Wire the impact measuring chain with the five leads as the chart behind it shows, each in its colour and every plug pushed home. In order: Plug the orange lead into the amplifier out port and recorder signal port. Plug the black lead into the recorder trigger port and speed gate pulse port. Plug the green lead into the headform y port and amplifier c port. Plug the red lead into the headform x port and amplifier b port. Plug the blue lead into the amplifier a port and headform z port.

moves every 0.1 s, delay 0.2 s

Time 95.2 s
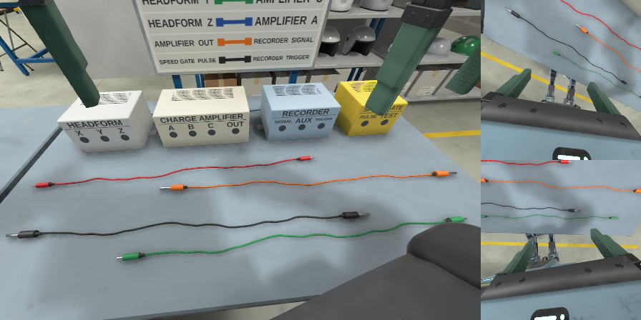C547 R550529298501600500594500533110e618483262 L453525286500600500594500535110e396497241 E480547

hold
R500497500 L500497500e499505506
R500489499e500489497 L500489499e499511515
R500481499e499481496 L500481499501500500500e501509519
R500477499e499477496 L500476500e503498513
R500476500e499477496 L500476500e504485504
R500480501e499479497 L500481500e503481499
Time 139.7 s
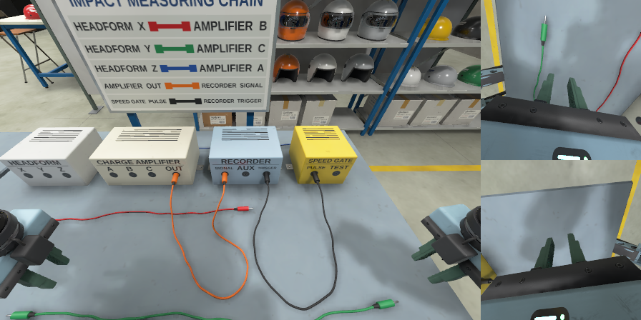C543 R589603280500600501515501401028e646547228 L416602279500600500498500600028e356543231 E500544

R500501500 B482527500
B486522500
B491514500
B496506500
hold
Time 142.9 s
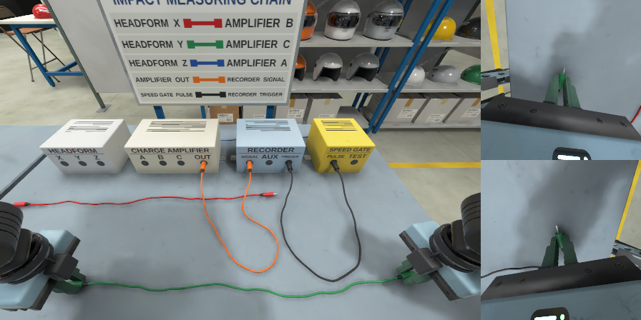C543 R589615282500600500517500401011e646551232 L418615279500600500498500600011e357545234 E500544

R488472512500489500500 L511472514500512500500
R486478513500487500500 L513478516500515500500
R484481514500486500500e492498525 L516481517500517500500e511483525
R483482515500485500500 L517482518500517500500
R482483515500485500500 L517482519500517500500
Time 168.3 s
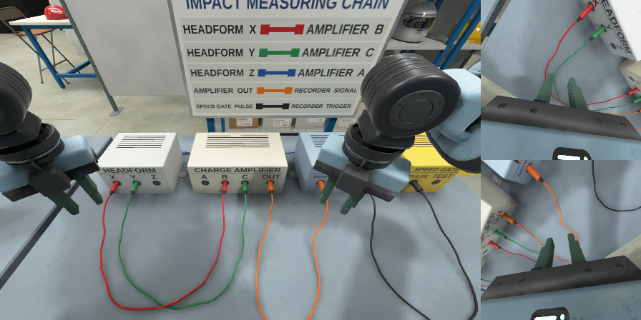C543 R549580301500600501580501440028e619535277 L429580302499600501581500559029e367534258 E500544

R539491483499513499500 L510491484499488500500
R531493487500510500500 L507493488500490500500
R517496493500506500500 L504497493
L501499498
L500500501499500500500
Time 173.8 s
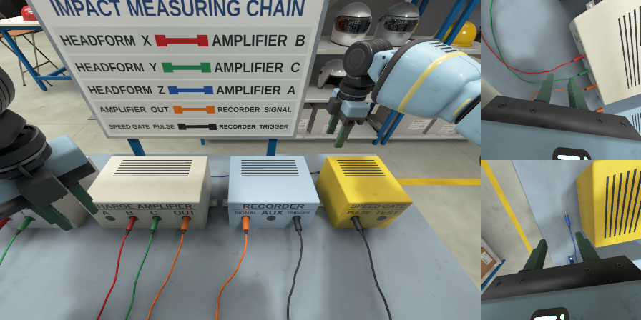C543 R571593363500600497499497400056e595541292 L434575293500600500565500576029e368531257 E500544

R500530498
R499529497
R500528497e503510499
R500526498
R500519499
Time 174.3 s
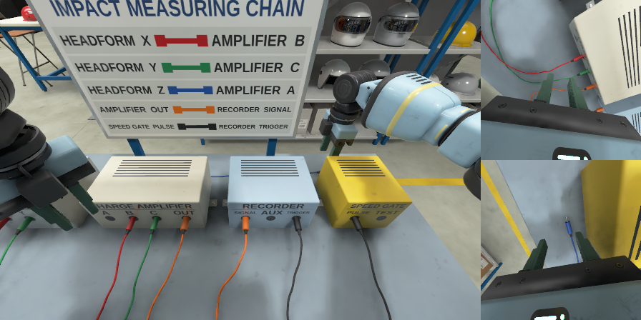C543 R570609362500600496499496400056e596548292 L434575293500600500565500576029e367531257 E500544

R500513499
R500511499
R501510500
R500510500
R500509500
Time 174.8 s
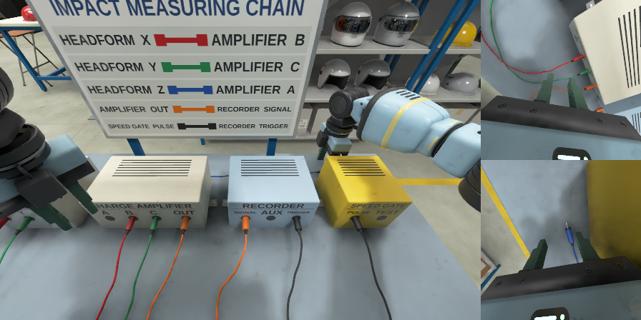C543 R571616362500600497499497400056e596552292 L434575293500600500565500576029e367531257 E500544

R500506500
hold
hold
R500502500499500500466
hold
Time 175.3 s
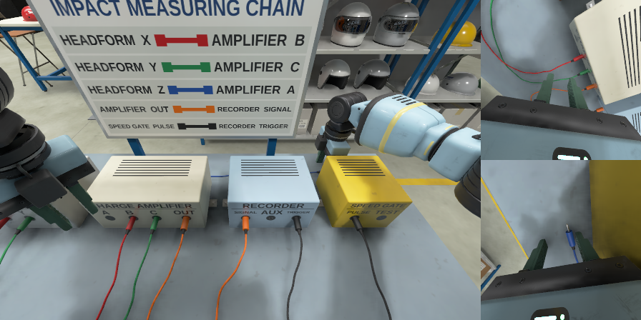C543 R571618362500600497499497400056e596553292 L434575293500600500565500576029e368531257 E500544

hold
hold
hold
hold
hold
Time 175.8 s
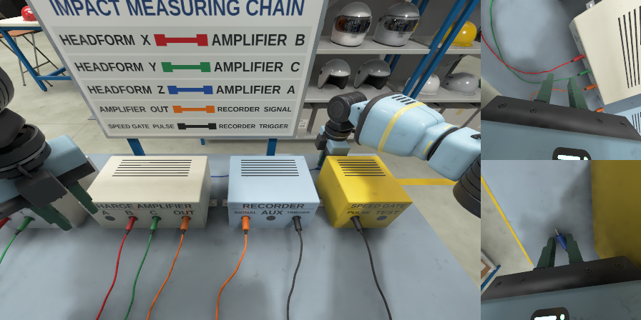C543 R571618362500600497499497400022e596553292 L434575293500600500565500576029e367531257 E500544

R500502498
R500503498500500500478
hold
R500503498
hold
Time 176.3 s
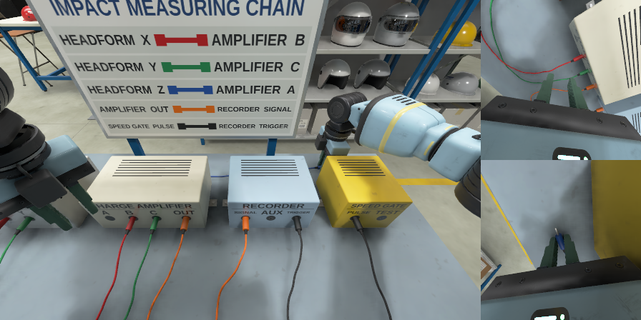C543 R571619362500600498499498400011e596553291 L434575293500600500565500576029e367531257 E500544

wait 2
R501490499
R502476500
R502462501
R502457500
R503454501e501475500
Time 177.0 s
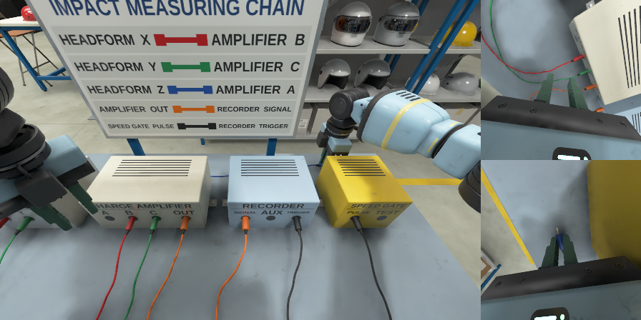C543 R571614362500600497499497400011e597551291 L434575293500600500565500576029e367531257 E500544

R503454501e498473501
R502454499
R502457494501500500500
R502464483503500500500
R501471473506500500500
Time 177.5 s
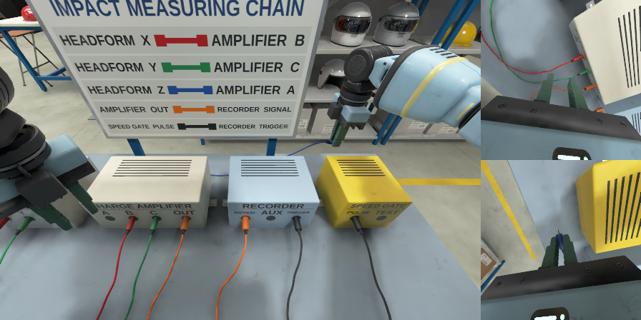C543 R572588362500600497499497400011e599537290 L434575293500600500565500576029e368531257 E500544

R501472466508500500500
R500469461509500500500
R498463464510500500500e531485473
R495456475513500500500e522482477
R492450486515500500500e513482483
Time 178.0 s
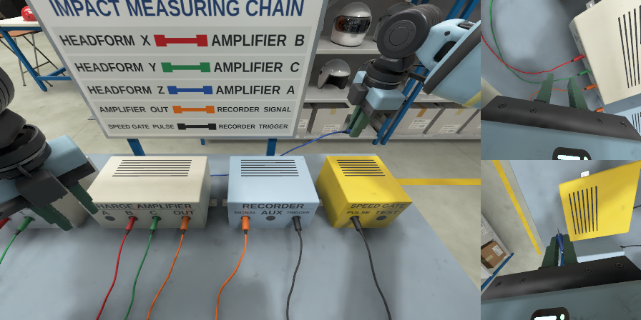C543 R572572348501600509499509400011e615532280 L434575293500600500565500576029e367531257 E500544

R490447495517500500500e505481489
R489445501517500500500e500481493
R489443503518500500500e498478493
R489443502518500500500
R488443502518500500500
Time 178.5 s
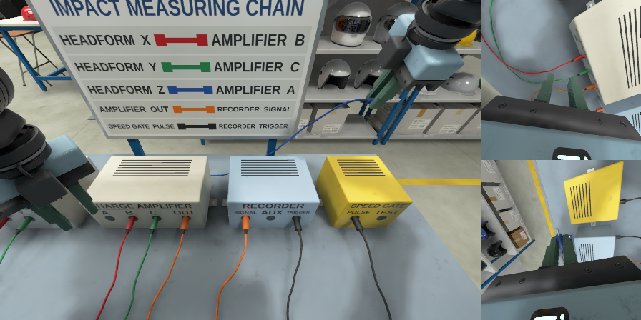C543 R568542341501592540499540408011e621520271 L434575293500600500565500576029e367531257 E500544

R488443502518500500500
R489443502518500500500
R489443502518500500500e492478494
R488442501518500500500e491479495
R488442501518500500500e488487502
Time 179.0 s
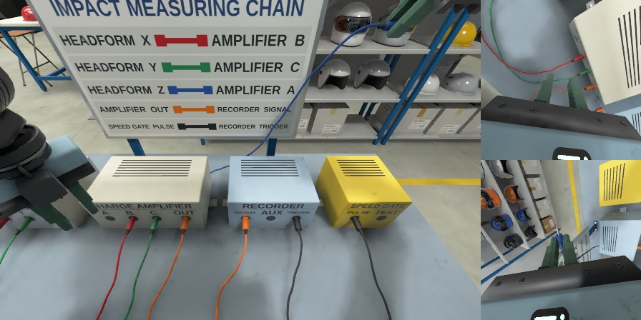C543 R561511342501573568500568427011e617509269 L434575293500600500565500576029e367531257 E500544

R487445502518500500500e487491505
R488449502517500500500e486493507
R488452501516500500500e486492506
R489457501514500501500e486492505
R488458501514500500500e483493507
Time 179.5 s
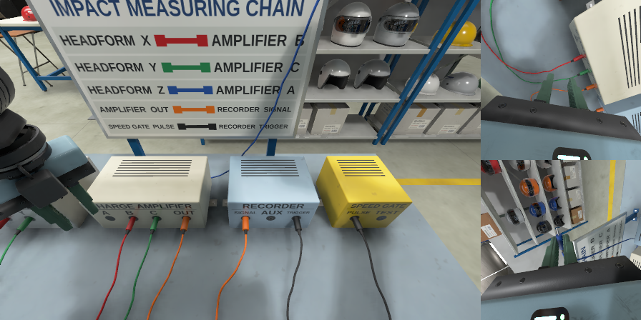C543 R555484343501550587500587450011e611504271 L434575293500600500565500576029e367531257 E500544

R488459501514500500500
R487459502514500500500e483493506
R487458501514500500500e481493507
R486458501514500500500e479495508
R487459501514500500500e479495507
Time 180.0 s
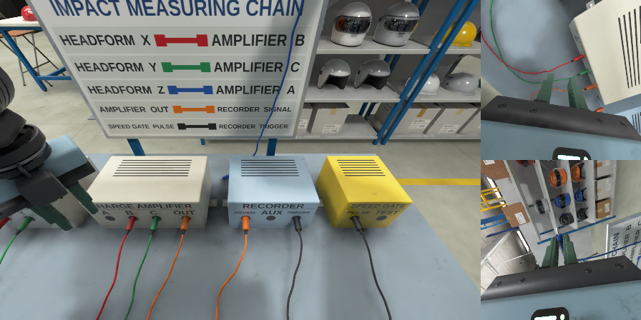C543 R548458344501523597500597477011e600499275 L434575293500600500565500576029e367531257 E500544

R489459501514500500500e481493504
R491460500513500501500e482493503
R493466499510500500500e482494503
R494471500507500500500e484492500
R495471500507500500500
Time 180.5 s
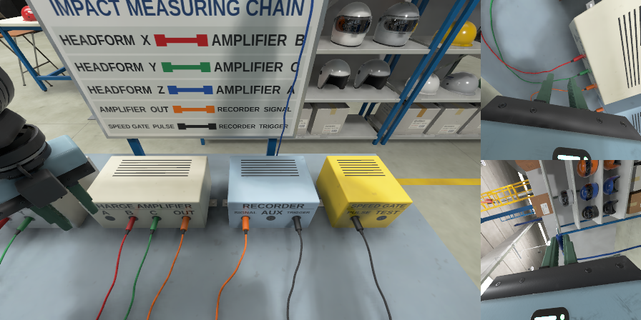C543 R542436344500500600500600500011e589495277 L434575293500600500565500576029e367531257 E500544

R496471499507500500500
R497472500507500500500e484493499
R497472500506500500500e482493499
R497474501506500500500
R497479499505500500500
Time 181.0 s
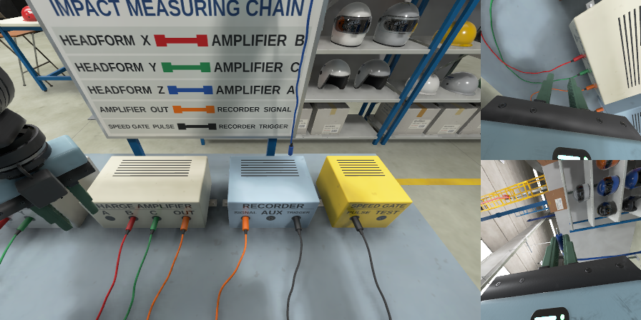C543 R540421344500488599500599512011e580490276 L434575293500600500565500576029e367531257 E500544

R499490499
hold
hold
hold
hold
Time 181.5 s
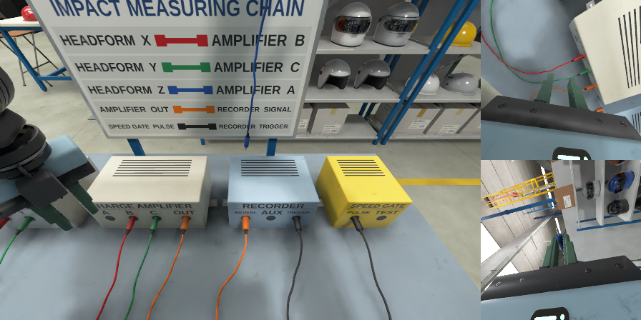C543 R539414344500483598501598517011e578488275 L434575293500600500565500576029e367531257 E500544

hold
hold
B499502500
B498506500
B496510500
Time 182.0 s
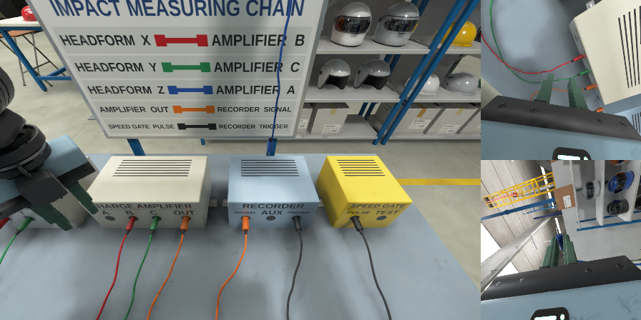C543 R539414344500483598501598517011e577488274 L434575293500600500565500576029e367531257 E500544

R497499499 B495513500
B493516500
B492519499
B491522499
B490525500
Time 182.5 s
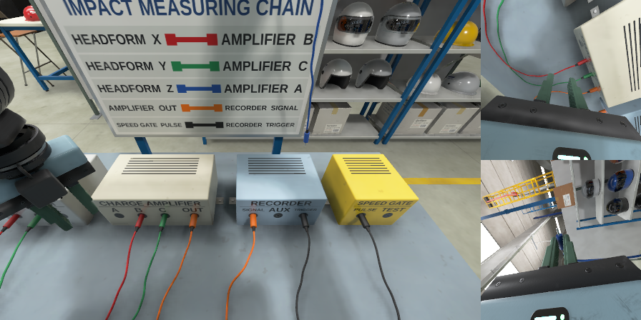C543 R539414344500483599500599517011e576488274 L434575293500600500565500576029e366531257 E500544

B489528500
B488530500
B487532499
B486534499
B486535499
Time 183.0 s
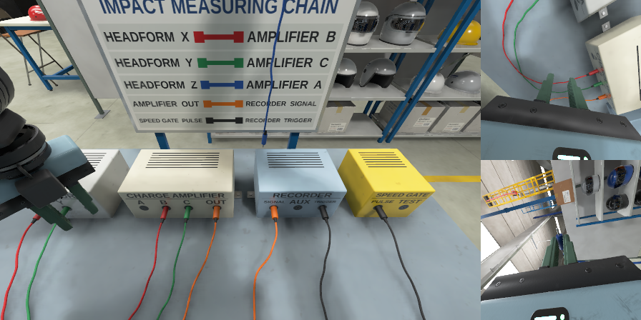C543 R539414344500483598501598517011e578488274 L434575293500600500565500576029e367531257 E500544

B485537500
B485538500
B484539499
B484539499
B484539499
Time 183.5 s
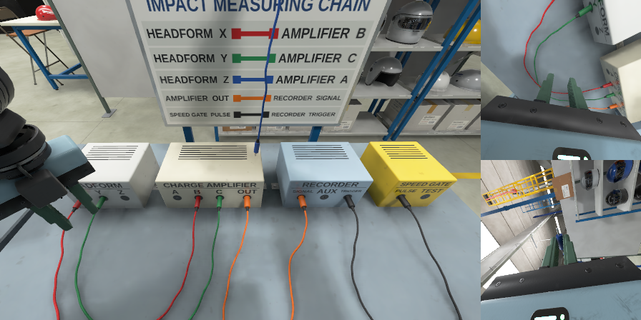C543 R539414344500483598501598517011e576488274 L434575293500600500565500576029e365531256 E500544

B484539500
B484539500
B485538500
B485537499
B485536499
